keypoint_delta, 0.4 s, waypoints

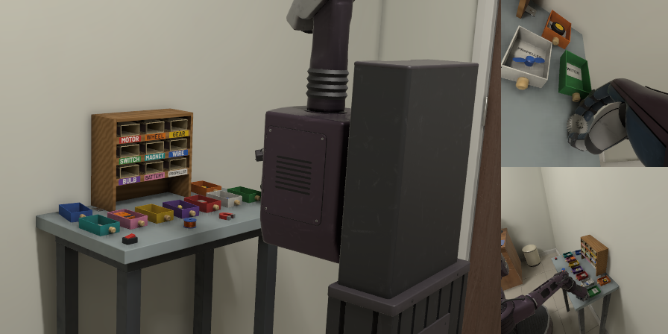R 70 434 1729, 0 100 0, -29 0 96, 23, tips 13 20 104, 20 56 105, 6 56 105, -9 34 54, -18 33 49. Base. Camera 1297, 1 20 98, 100 -5 0

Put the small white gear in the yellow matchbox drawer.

R456465472495499515503499486t501509498i499495499m500496499r500500497l501500498 B500500500
